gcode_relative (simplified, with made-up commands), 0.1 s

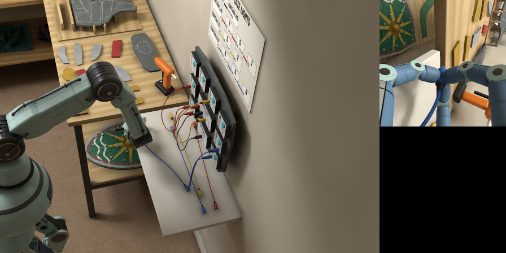R 457 263 841, 2 86 -51, 50 43 75, 8, tips 0 -13 131, 9 5 131, -10 7 131. Base. Camera 168 -1186 2425, 24 63 -74, 95 -31 5

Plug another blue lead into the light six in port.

G91 G1 X-4.8 Y-14.5 Z17.8 A-2.2 B2.6 C0.9 S0.0
M100 (index) -1.1 0.0 -1.1
M100 (middle) 1.1 -0.9 -1.1
